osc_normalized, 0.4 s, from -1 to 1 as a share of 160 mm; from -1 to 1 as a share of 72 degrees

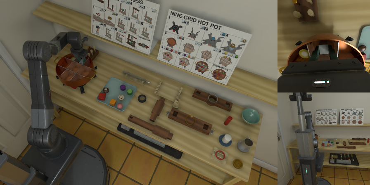R 643 177 131, 0 0 -100, 0 -100 0, 32. Base. Camera -96 -641 1336, 48 24 -85, 44 -90 0

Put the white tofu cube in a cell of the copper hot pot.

[0.000, 0.000, 0.000, 0.000, 0.000, 0.000, 0.15, 0.000, 0.000, 0.000]
